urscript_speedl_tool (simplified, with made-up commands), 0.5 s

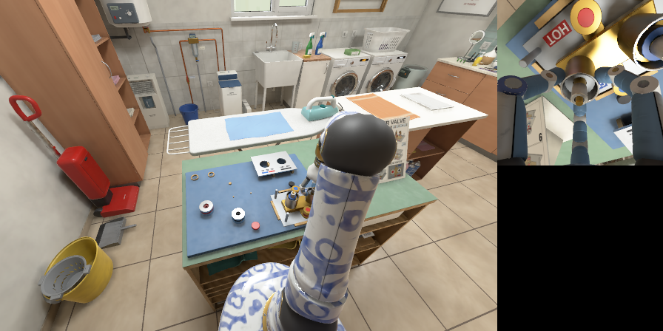R 260 592 475, 1 100 -2, -65 2 76, 41, tips 0 -29 146, 25 14 146, -25 14 146. Base. Camera 685, 0 68 73, 100 0 0

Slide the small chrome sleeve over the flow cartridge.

speedl(in_tool([0.000, 0.000, 0.001, 0.00, 0.00, 0.00]), a=5)
rq_move(161)
set_thumb([0.000, -0.020, 0.003])
set_index([0.026, 0.014, 0.005])
set_middle([-0.023, 0.012, 0.004])
set_base([0.000, 0.000, 0.000])
